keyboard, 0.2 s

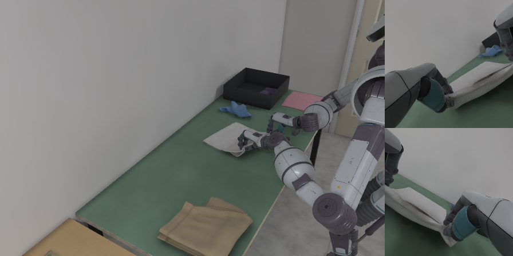R 413 1008 1602, -33 87 37, -58 -50 64, 0, tips 20 41 154, 30 63 155, 3 61 155. L 248 1008 1450, -33 86 38, 59 50 -63, 0, tips 21 -43 154, 30 -64 155, 8 -62 154. Base. Camera 1905, -1 52 85, 100 2 0

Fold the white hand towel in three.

R> d8 f14 s9 i2 j2 L> d9 f13 s10 i2 j2
